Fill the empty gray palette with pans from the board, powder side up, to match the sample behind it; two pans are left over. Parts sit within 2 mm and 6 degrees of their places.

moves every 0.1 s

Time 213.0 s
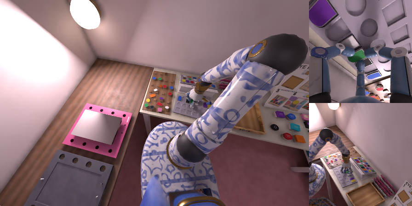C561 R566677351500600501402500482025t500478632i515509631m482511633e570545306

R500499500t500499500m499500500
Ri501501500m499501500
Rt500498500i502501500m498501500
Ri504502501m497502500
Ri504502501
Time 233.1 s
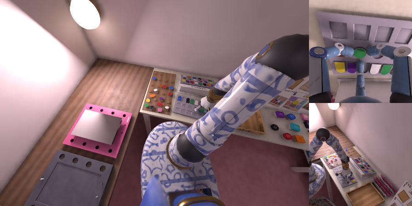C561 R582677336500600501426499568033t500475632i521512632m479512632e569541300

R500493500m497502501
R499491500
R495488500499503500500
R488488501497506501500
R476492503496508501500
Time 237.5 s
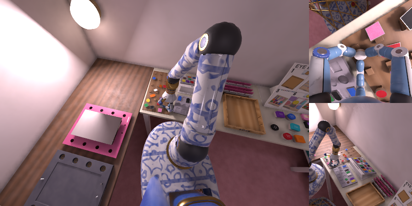C561 R522677340493596473469524592023t500480632i517509632m483509632e542546321

Rt500503498
Ri494497497m506497497
hold
R500499500
R500494501
R501488503
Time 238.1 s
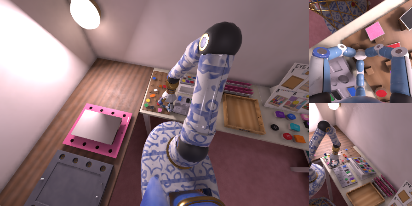C561 R522676340493596473469524592022t500481631i517509632m483509632e542545320

R504486502502500499500m506497496
R509487499503500499500
R518490497504500499500
R528494496505500499500
R538497496506500499500
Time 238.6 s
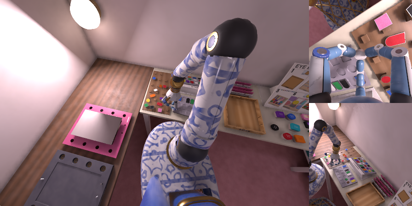C561 R530671340495598479470518593022t500481631i517509632m483509632e544540312

R544499497506500499500
R548500497506500498500
R547500497506500498500
R547501497506500498500
R546502498506500498500
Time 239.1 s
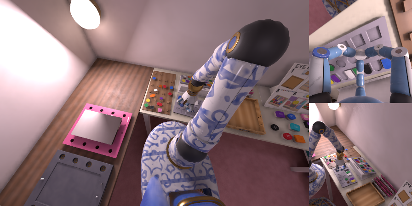C561 R555671339497600491470508595022t500481631i517509632m483509632e553537304

R541506498506500498500
R534508498506500498500
R524507498505500498500
R516505499504500498500
R509503499
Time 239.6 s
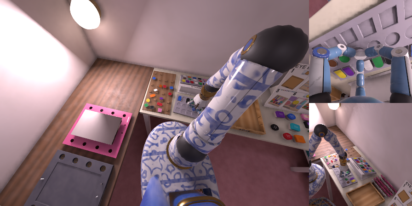C561 R571674338499600500470499595022t500481631i517509632m483509632e560539302

hold
hold
hold
R500503501
R501507501
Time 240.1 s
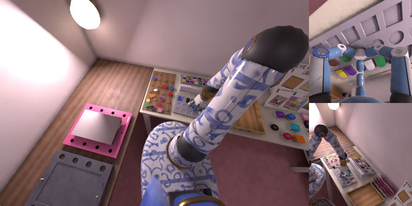C561 R572675338500600501470499595022t500481631i517509632m483509632e561539303

R501508501500500499500
R500506500t500503499i495497497m506496496
hold
hold
hold
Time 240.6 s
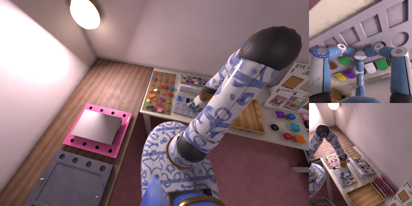C561 R572678338501600501470499595022t500480632i517509632m483509632e561541305

Rt500502499i497499499m503498498
R500499500t500500499i499500500m501500500
Rt500499500i501501500m499501500
Rt500498500i502501500m498501500
Rt500497501i503501500m497502500
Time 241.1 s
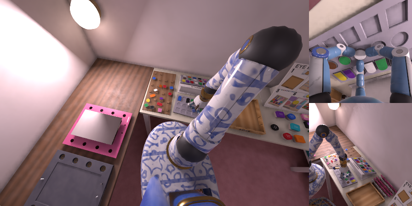C561 R572677338501600501470499595025t500479632i518510632m482509632e561540305

Ri502502500
Rt500498500i502502500m498502500
R500498500t500496500i503503500m497503500
R500496500
R500493500
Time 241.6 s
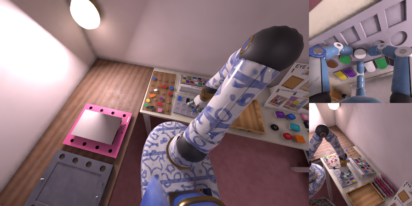C561 R572676338501600501470499595035t500474632i522513632m478513632e561540305

R498491500500499501500
R493490502500493501500
R486492504500486500500
R475495504500483500500
R465498503500483500500
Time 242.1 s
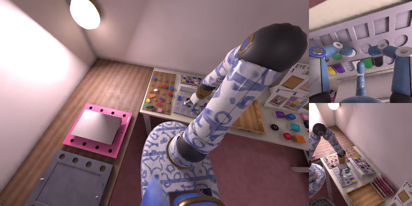C561 R564672340500600501451499587036t500473632i522513632m477513632e557537302

R459499498499490500500
R455500494
R453500492
R452500493
R453500499
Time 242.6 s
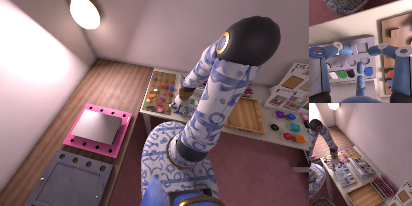C561 R539672337501600500446500584036t500473632i522513632m477513632e545535303

R454500508
R464500523
R477500536
R490500545
R500500547501500501500
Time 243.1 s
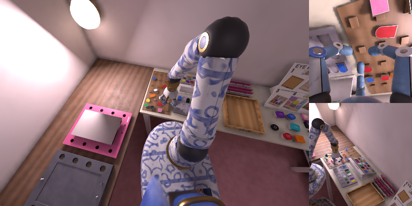C561 R525672353500600500446500584036t500473632i522513632m477513632e538539311

R506500542
R508499534
R507499525
R505500517
R503500509
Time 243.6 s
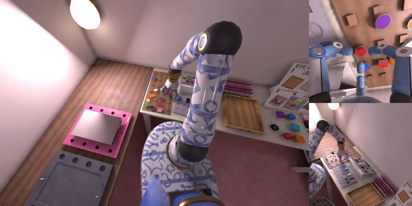C561 R528672368499600500446499584036t500473632i522513632m477513632e541545319

hold
hold
hold
R499505500
R498510500
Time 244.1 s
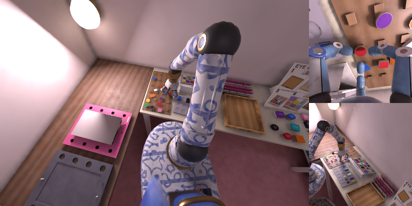C561 R528674368500600501446499584036t500473632i522513632m477513632e541545320

R499511500
R500509500
R500505500
hold
hold
Rt500504500i498499500m502499500
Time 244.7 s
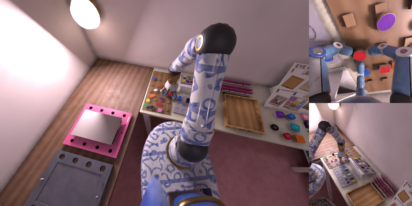C561 R528677368500600501446499584036t500473632i522513632m477513632e540547322

Rt500506500i496498500m504497500
hold
Rt500504500i496498500m504498500
Ri496497500m504498500
Rt500503500m504498500
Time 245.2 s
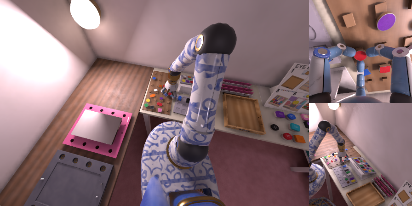C561 R528677368500600501446499584024t500480632i517510632m482510633e540547322

Rt500498500i496497500m500499500
Rt500500499i499499499m502499498
Rt500502498i496498497m505497497
hold
Rt500503499
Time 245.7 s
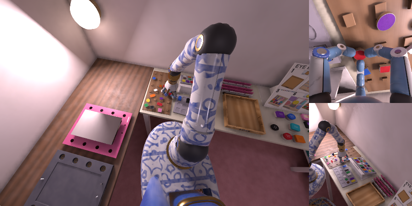C561 R528677368500600501446499584022t500480632i515509631m484509632e540547322

hold
Rt500504499i496498498m505497498
Rt500504498i495497498m505497497
Rt500505498i495497497m506496497
R500500500m506496496
R500495500
R500489499t500504498m505496497
R499488494500501500500t500503498i496498498m504497498
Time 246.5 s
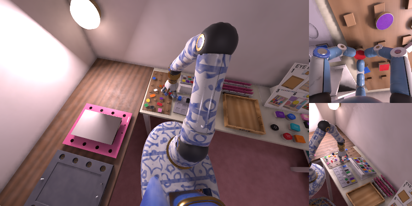C561 R528674368500600501446499584021t500480632i515509632m484509632e541546321

R497492487500502500500
R495496478500503500500i497498498
R495498471500504500500
R498499465500505500500
R504500462499505500500
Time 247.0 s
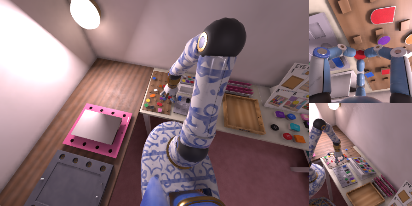C561 R526672355500600502452499588021t500480632i515509632m484509632e538540313

R516500466499505500500
R528500474499505500500t500504497i496497497m505496496
R536500485499505500500t500504498i496497498m504496497
R540500494499505500500t500503498i497497498
R542500499500504500500
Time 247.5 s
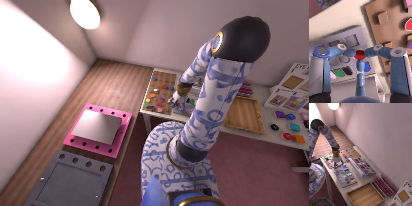C561 R542672344499600501460499592021t500480632i516509632m484509632e545537306

R542501500500504499500m503497498
R539504499500505499500e522504500
R533506496500505500500t500504497i496497497m504496497
R525504494500504500500t500504498i497498498m503497498
R516502494500503499500
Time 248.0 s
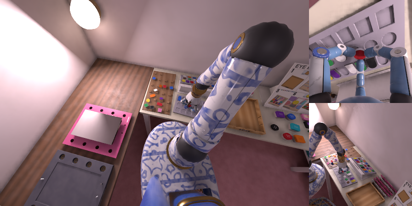C561 R561674342499600501468499595021t500480632i516509632m484509632e556539305

R507501496500502499500
hold
R500500500
hold
R500501500
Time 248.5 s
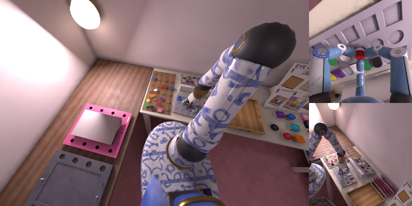C561 R563674341500600501470499595021t500480632i515509632m484509632e556539305

R500504500
R500507501
R500507501
R500505500
R500503500
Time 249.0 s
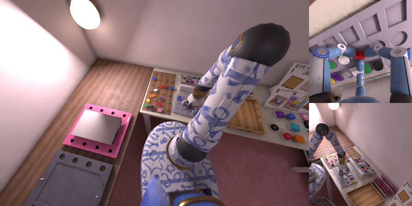C561 R563677341500600501470499595021t500480632i515509632m484509632e557540308

hold
hold
R500500500t500502499i498498499m502498499
R500499500t500500499i499500500m501500500
Rt500499500i501501500m499501500
R500498500t500498500i502501500m498501500
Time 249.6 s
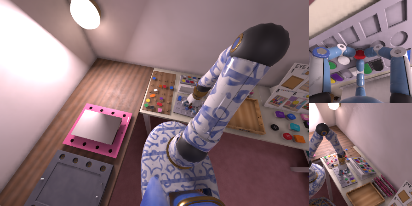C561 R563677341500600501470499595022t500480632i516509632m484509632e557540308

R500494500t500497500i503502500m497502500
R499490500t500494500i506504500m494504500
R496487501498503500500
R492484504496506501500
R481488509494508501500
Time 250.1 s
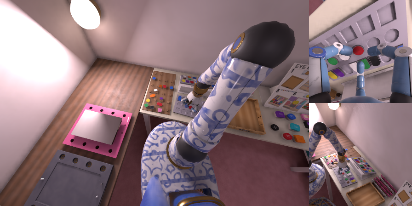C561 R561672342500600498474502597035t500474632i522513632m478513632e554538304

R470493513493510501500
R460497516492511501500
R457499518492511501500
R455501519492511501500
R454501519493511500500
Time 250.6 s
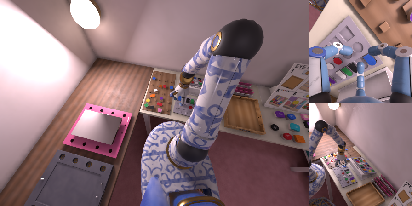C561 R540670350497599484494516599036t500473632i522513632m477513632e545541314

R454500519493510500500
R455500519493510500500
R460501517492511500500
R466501514492511500500i501500500
R476501510494509499500
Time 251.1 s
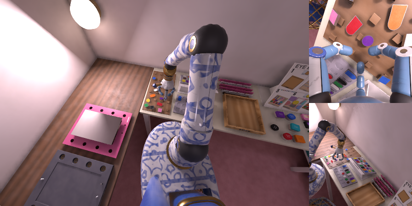C561 R517670359494595470514530594037t500473632i522513632m477513632e536550325

R484501507496506499500
R492501503498503500500
hold
hold
R500499500
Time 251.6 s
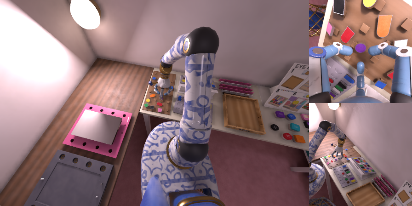C561 R513671361493594467520534592037t500473632i523513632m477513632e534552328

hold
R500504498
R500513495500500499500
R500517494
R499515495
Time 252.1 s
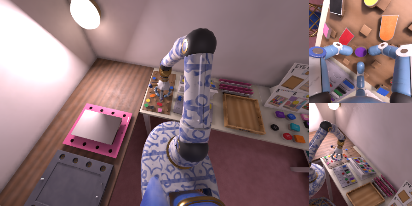C561 R513676359493594467520534592037t500473632i523513632m477513632e533554330

R499509497
R500503498
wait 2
R500500500
Rt500505500i496498500m504498500
hold
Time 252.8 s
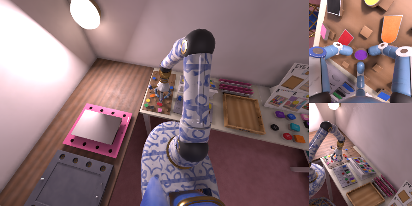C561 R513677358493594467520534592035t500474632i522513632m478513632e533555330

Rm504498500
Rt500503500i496498500m504497500
Rm504497500
Rt500503500i496498500m504497500
Rt500503500i496498500m504498500
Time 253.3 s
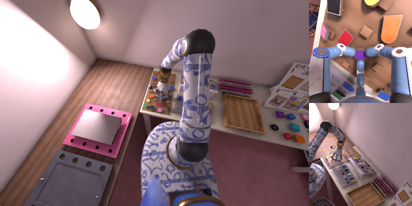C561 R513677358493594467520534592023t500480632i517510633m484509633e533555330

Rt500499500i499500500m501500499
Rt500501499i497498498m504498498
Rt500502498i496498496m505497496
Ri496498497
Rm504498498
Ri496498498
Rt500503498m505497497
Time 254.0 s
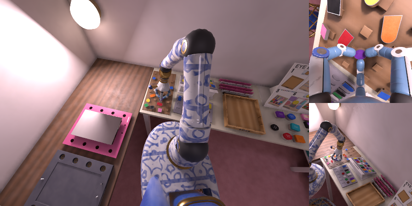C561 R513677358493594467520534592022t500480632i516509632m485509632e533555330

Rt500504498i495497497
R500497501i494496497m506496496
R501492503
R502487503501500500500
R504485499502500499500
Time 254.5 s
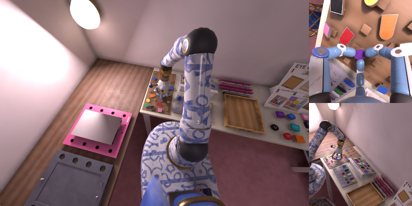C561 R513673359493595468520533592021t500480632i516509632m485508632e533553329

R511487494504500499500
R520490489506500499500
R528494487507500498500
R533498487507500498500
R535500487507500499500
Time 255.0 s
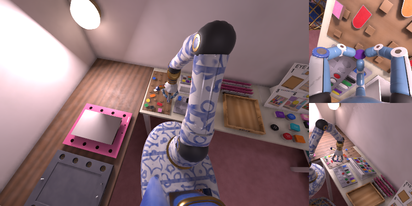C561 R527670354496598480521521596021t500480632i516509632m485508632e537544319

R537500486507500499500
R535500487507500498500
R535502487507500498500
R535505487507500498500
R533508488507500498500
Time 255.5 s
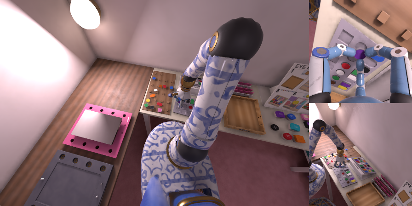C561 R546672347498600493521507598021t500480632i516509632m485508632e544539310

R527509490507500498500
R518507493505500498500
R511504496503500499500
hold
R501500499
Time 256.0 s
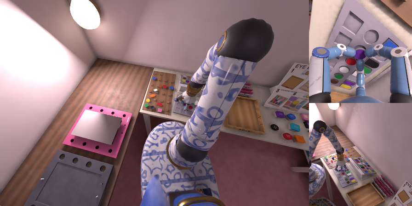C561 R553675344500600500521500598021t500480632i516509632m485508632e548539309

hold
hold
R501504500
R501507500501500499500
R501507500i494496496m505496497
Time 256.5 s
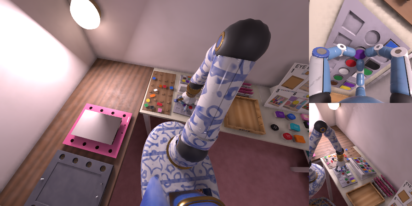C561 R554677344501600501521499598021t500480632i516509632m485508632e548540310

R500506500
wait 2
Ri495497497m504497498
Rt500503498i497498498m503498498
Rm502498499
Rt500501500i499499500m501499500
R500499500t500499500i501500500m499500500
